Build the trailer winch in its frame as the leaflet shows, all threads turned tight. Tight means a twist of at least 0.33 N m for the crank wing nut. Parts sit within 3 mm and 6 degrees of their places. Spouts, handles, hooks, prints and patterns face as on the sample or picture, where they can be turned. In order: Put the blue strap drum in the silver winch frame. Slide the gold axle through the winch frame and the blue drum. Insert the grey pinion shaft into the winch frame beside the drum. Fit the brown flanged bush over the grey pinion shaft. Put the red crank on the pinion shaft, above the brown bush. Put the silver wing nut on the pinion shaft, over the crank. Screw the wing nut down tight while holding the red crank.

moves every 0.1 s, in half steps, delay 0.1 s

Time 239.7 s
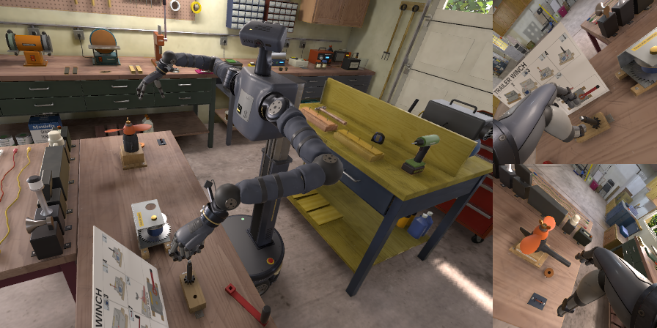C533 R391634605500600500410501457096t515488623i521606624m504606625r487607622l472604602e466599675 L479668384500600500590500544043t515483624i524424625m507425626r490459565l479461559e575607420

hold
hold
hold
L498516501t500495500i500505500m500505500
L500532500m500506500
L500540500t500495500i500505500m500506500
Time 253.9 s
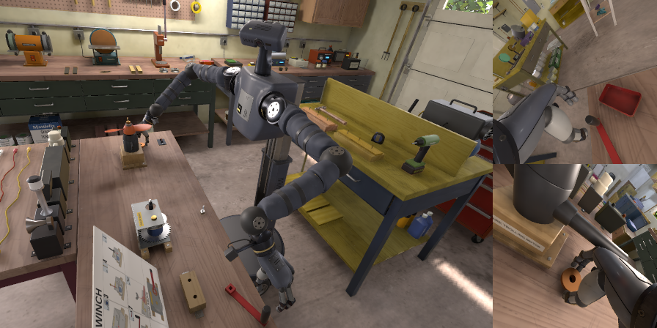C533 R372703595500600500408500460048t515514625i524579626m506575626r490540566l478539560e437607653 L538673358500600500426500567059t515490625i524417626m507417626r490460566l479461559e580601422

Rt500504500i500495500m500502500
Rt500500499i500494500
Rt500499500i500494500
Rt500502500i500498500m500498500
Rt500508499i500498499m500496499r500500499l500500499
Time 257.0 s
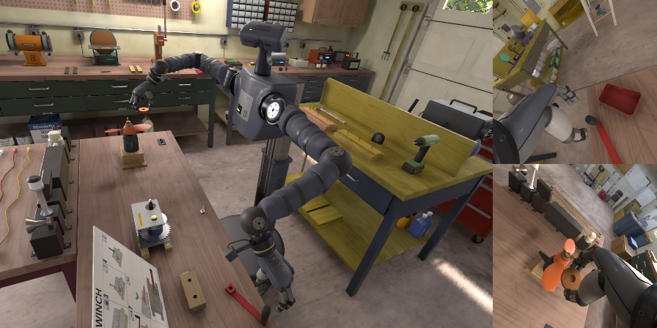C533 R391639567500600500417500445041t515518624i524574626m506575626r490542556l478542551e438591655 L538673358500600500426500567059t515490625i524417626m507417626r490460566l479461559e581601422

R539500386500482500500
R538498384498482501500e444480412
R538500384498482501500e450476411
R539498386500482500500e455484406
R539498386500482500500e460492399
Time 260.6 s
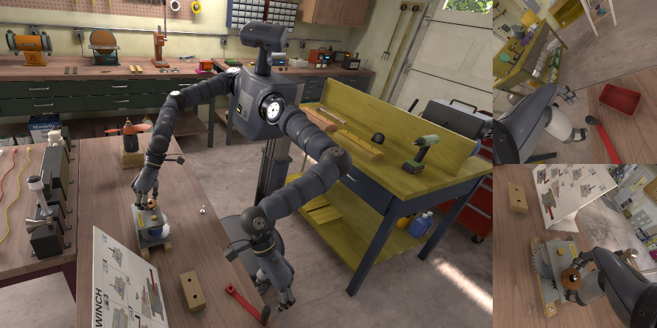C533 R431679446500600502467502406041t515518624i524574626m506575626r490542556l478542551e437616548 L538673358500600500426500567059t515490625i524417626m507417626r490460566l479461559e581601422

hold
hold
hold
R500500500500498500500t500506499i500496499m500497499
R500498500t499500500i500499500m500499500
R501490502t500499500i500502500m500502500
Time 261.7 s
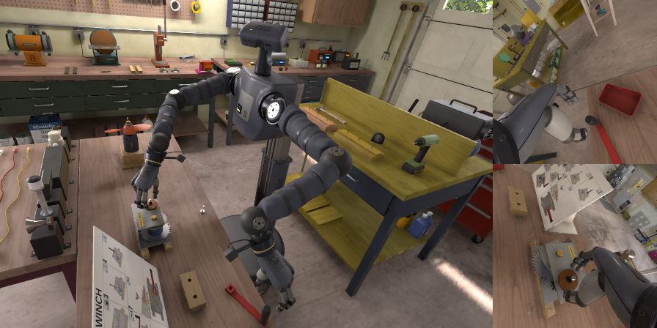C533 R431676447500600500467500406048t515515624i524578626m506578626r490542557l478541551e435614549 L538673358500600500426500567059t515490625i524417626m507417626r490460566l479461559e581601422

Rr500499504l500499503
Rr500500503l500501504
Rt500505500i500495500m500495500r500500505l501499505
R500496500t500508500i500492500m500492500
Rt501505499i499497499m500497499r500500502l501499502
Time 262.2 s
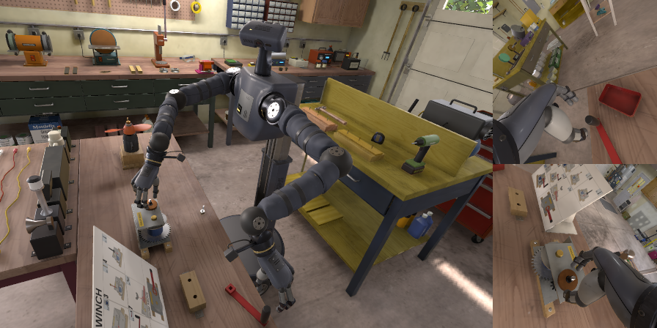C533 R431676447500600500467500406044t515517624i524576626m506576626r490540564l478539558e435614549 L538673358500600500426500567059t515490625i524417626m507417626r490460566l479461559e581601422

Rt500502500i500497500m500497500r500500501
R498504501t500503500i500496500m500495500
R498510501i500496500m500495500
R501516502t500504500i500496500m500496500
R501516502
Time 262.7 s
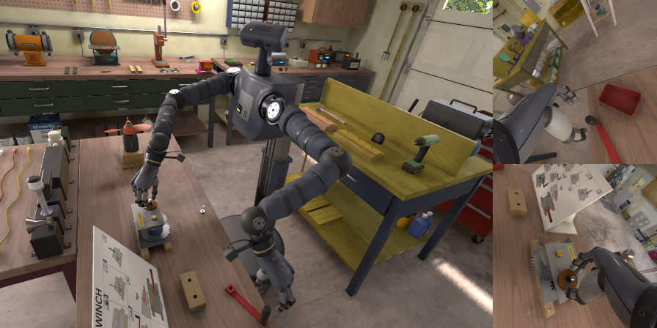C533 R431677447500600500467500406031t515523624i524569625m506569625r490540566l479539559e436615549 L538673358500600500426500567059t515490625i524417626m507417626r490460566l479461559e581601422

R501520502t501506499i500496499m500497499r500501498l500500499
R500524500t501511498i499494499m500495499r500500497l500500497
R501530502m500495499l501500497
R502538504r500500497
R499544503t501509498i500497500m500499500r500500497l501501497
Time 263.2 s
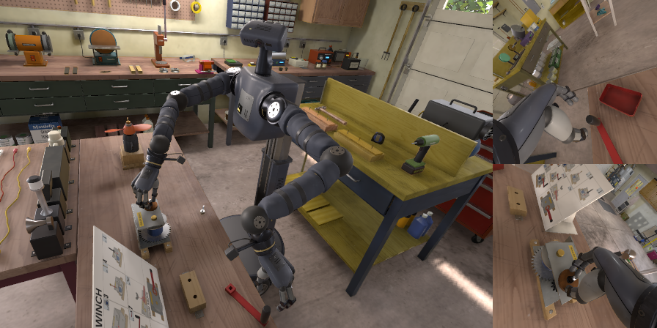C533 R431678446500600498467498406025t514525624i523566625m506563624r490540563l479539557e436616549 L538673358500600500426500567059t515490625i524417626m507417626r490460566l479461559e580601422

Rt502507498i500498500m500502500
R499544503t501505499i500499500r500500497l500500498
Rt501504500m500503501r500501498l500501499
R500544504t502506500m500501501r500502499
R500540504t502508499i500498501l500501500 L495508496
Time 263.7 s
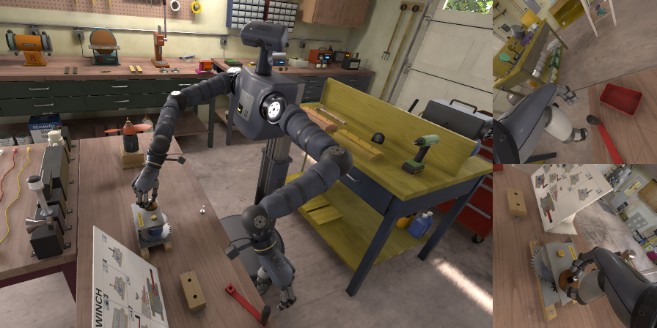C533 R431678446500600498466498406026t514524624i523566624m506564624r490540559l479540554e436616549 L538673359500600500426500567059t515490625i524417626m507417626r490460566l479461559e580601422

R500518504t502505499i501501501m500503501r500500501l500500501 L495528496
R500490504t501498500i501506501m500509501r500498503l500500503 L495548496
R499456503t501492501i501509501m500512501r500497504l500500503 L496548496
R496426511r500500506l500500503 L500536500
R491428549501506502500t500494500i500505500 L504516503
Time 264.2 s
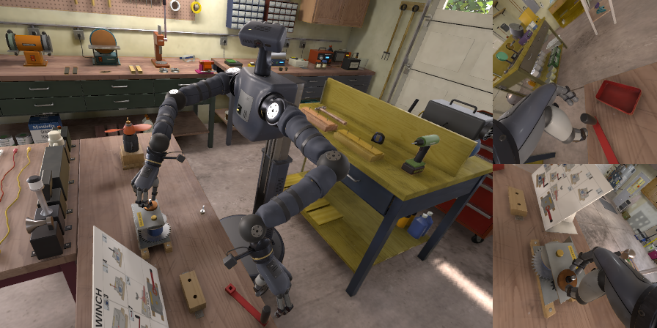C533 R431672447500600500467500406038t515521625i524574625m506574625r491539563l479541556e433611551 L537682357500600500426500567059t515490625i524417626m507417626r490460566l479461559e579606422

R481444586500512500500l500500502e447472576 L502502504
R470456605500514500500l500499501
R468462610500514500500t500499500
R470464609502514499500l500499501
R475464609502516499500
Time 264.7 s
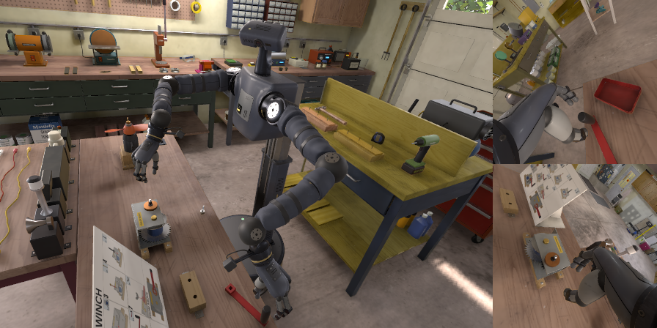C533 R425658471499600500456499410045t515517624i524577625m506576625r491540566l478540559e420603575 L538683358500600500426500567059t515490625i524417626m507417626r490460566l479461559e579606422

R475462609502516499500 L503500501
R471462611501514497500
R468462610499514498500
R471464611502516499500
R473464610502516499500
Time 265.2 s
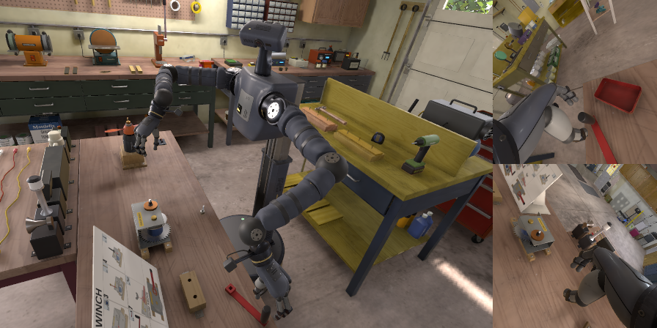C533 R417648501500600499444499417045t515517624i524577625m506577625r491540566l478539559e417597604 L538683358500600500426500567059t515490625i524417626m507417626r490460566l479461559e579606422

R472464608502516499500
R472462608502514499500
R472464608502514499500
R474468599500514500500
R477472583500512500500
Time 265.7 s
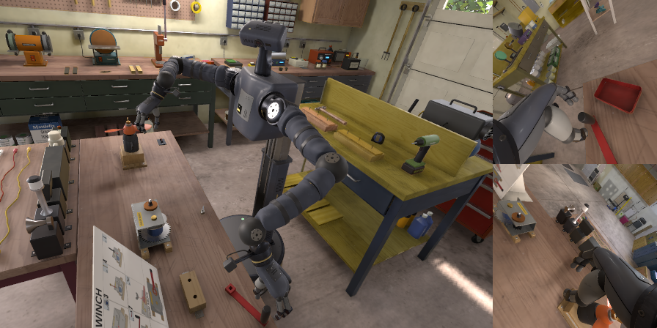C533 R410638530500600500433500426045t515517624i524577625m506577625r491540566l478539559e423594632 L538683358500600500426500567059t515490625i524417626m507417626r490460566l479461559e579606422

R484478562502508499500
R490486539502506499500
R496494518
hold
hold
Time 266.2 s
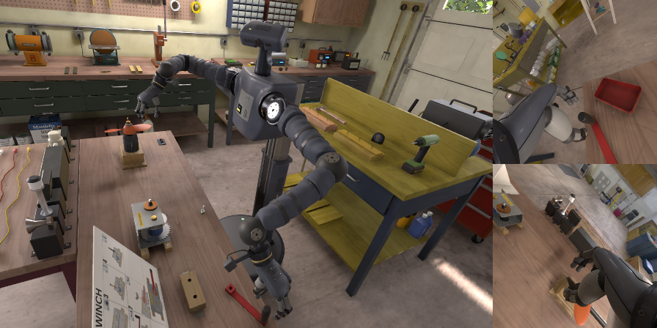C533 R407634542500600500428500430045t515517624i524577625m506577625r491540566l478539559e428593640 L538683358500600500426500567059t515490625i524417626m507417626r490460566l479461559e579606422

hold
L501514502t500495500i500505500m500505500
L502530504e492506497
L502538504m500505500
L500536500t500496500i500505500m500505500
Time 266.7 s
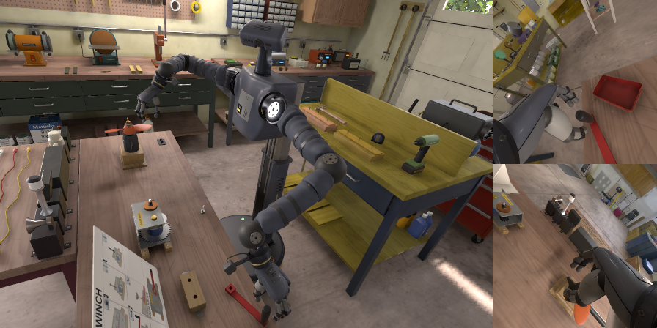C533 R407634542500600500428500430045t515517624i524577625m506577625r491540566l478539559e427593640 L538688358500600500426500567050t516486625i524421626m507421626r490460566l479461559e577608421

L500540500t499496500i500505500m500506500
L500538500t499496500i500506500m500505500
L503532501t500496500i500506500m500506500
L501526502t500495500i500506500m500506500
L500514500t500495500i500506500m500506500
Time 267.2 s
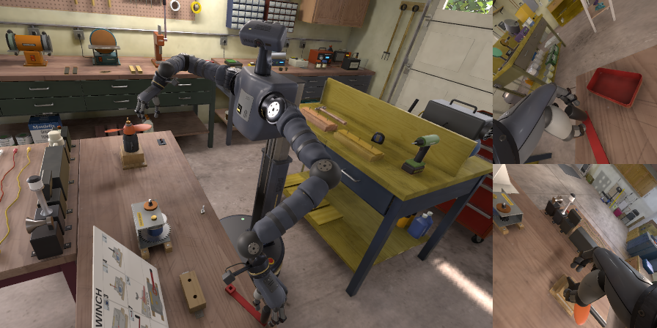C533 R407634542500600500428500430045t515517624i524577625m506577625r491540566l478539559e427593640 L538698358500600500426500567035t515480625i524430626m507430626r490460566l479461559e575613422

Lt500495500i500506500m500506500
Lt500495500i500506500m500506500
Lt500494500i500506500m500506500
L500500500t500494500i500506500m500506500
Lt500494500i500506500m500500499
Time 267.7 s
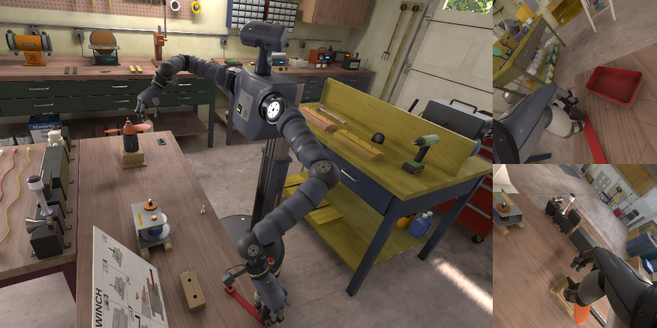C533 R407634542500600500428500430045t515517624i524577625m506577625r491540566l478539559e427593640 L538698358500600500426500567020t515473625i524438626m507438626r490460566l479461559e575614422

Lt500496499i500502499m500502499
Lt501490497i499504498m499505498r500500499l500500499
Lt501486495i499506497m499508497r500500497l500500497
Lt501488497i499506498m500506498l501500497
Lt501489497m500505498r500500497
Lr500500497l501499497
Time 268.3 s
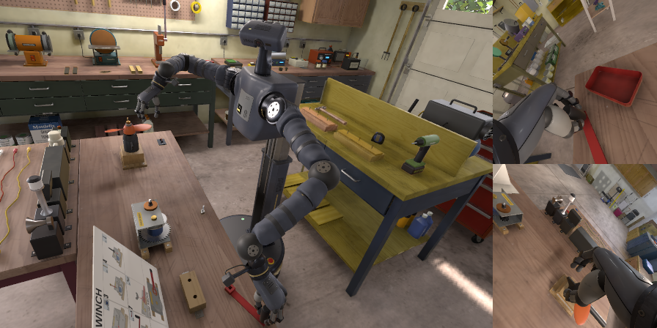C533 R407634542500600500428500430045t515517624i524577625m506577625r491540566l478539559e427593640 L538699358500600500426500567018t515472624i524440625m507439625r490460563l479461557e575614422

L500496500
L500480500502500504500r500500497
L498462501503502505500r500499497l500500498
L488452511502510504500t501487497l500500498
L474448524502520504500t501485496i499506498m500506498r500499498
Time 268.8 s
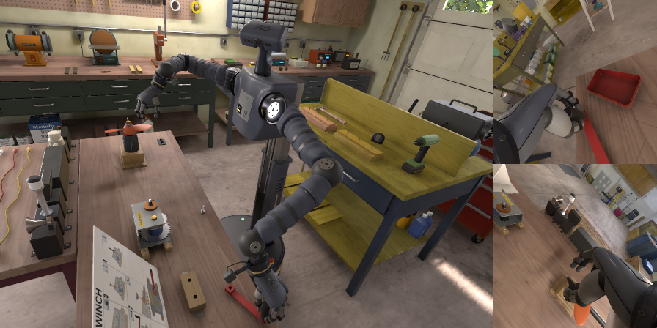C533 R407634542500600500428500430045t515517624i524577625m506577625r491540566l478539559e427593640 L537693359498600501428498569018t515473625i524440625m506440625r490459558l479460553e577609422

L460450536501528502500t501483495r499499498l500499499
L450456543501534502500l500499499
L448462547501538502500i498506498r500499499
L449462546500538500500r500499499l500499499
L449462546498538501500
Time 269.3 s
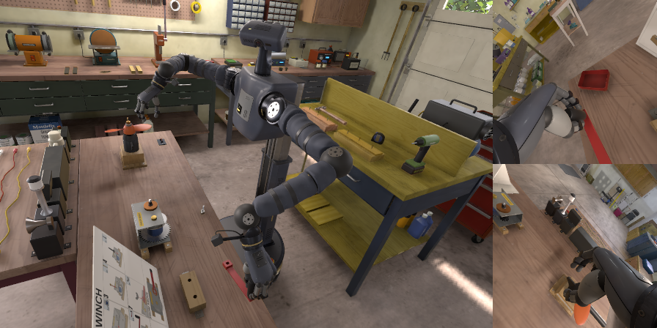C533 R407634542500600500428500430045t515517624i524577625m506577625r491540566l478539559e427593640 L524681370498600502453498588018t515473625i524440625m507440625r490458557l478459551e581600422

L449460546498538501500
L448460549500536500500
L448460547501536502500
L449462546501538502500
L450462548500538500500
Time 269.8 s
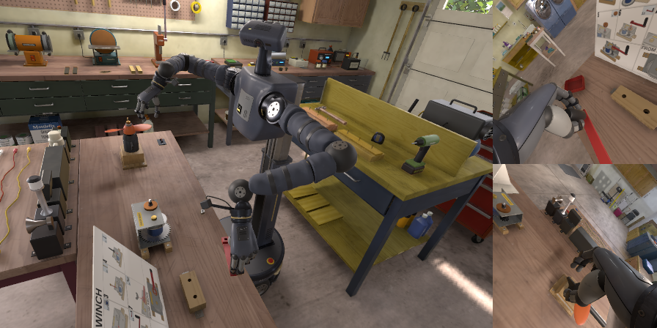C533 R407634542500600500428500430045t515517624i524577625m506577625r491540566l478539559e427593640 L510671383498600501487499599018t515473625i523440625m507440625r490457556l478458551e583596423

L449462546500538500500
L448460547500538500500
L448462547500538500500
L449464546500536500500
L449468546500536500500
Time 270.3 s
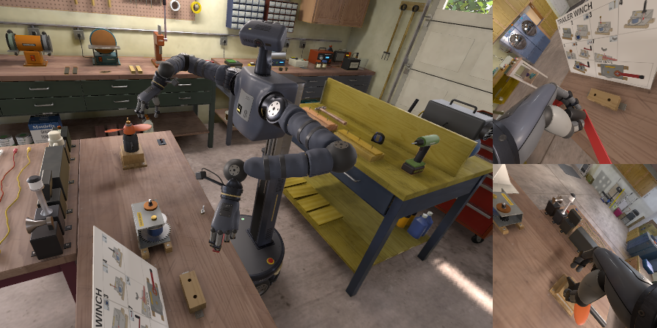C533 R407634542500600500428500430045t515517624i524577625m506577625r491540566l478539559e427593640 L496662396499600500523500597018t515473625i523440625m507440625r490457556l478458551e582597423

L449472546500538500500
L448478549503538501500
L448480547502536499500
L448484547500538500500
L449486546500538500500
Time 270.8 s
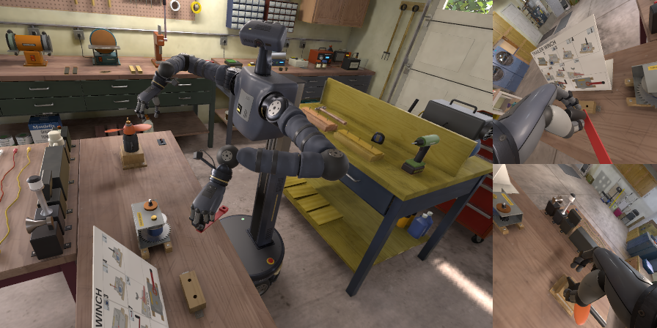C533 R407634542500600500428500430045t515517624i524577625m506577625r491540566l478539559e427593640 L482656408500600500556501583018t515473625i523440625m507440625r490457556l478458551e577605421

L450490548500536500500t500484495
L450492548500536500500
L449494546502538499500
L449496546502538499500
L449498546500538500500
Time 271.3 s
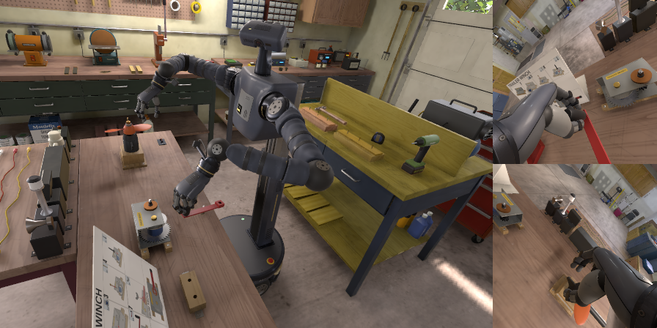C533 R407634542500600500428500430045t515517624i524577625m506577625r491540566l478539559e427593640 L468655421500600500581500559018t515473625i523440625m507439625r490457556l478458551e567615420

L448498549499538498500e453528497
L450498548499536498500
L449496546500536500500
L449498546502538499500
L449498546501538497500
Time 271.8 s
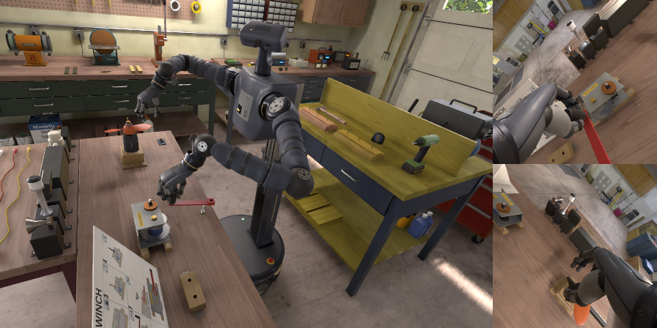C533 R407634542500600500428500430045t515517624i524577625m506577625r491540566l478539559e427593640 L454655433500600499596500526018t515473625i523440625m507439625r490457556l478458551e553623420

L449496546499536498500
L449498546500536500500
L450500548500538500500
L450500548499538498500
L448502547501538497500
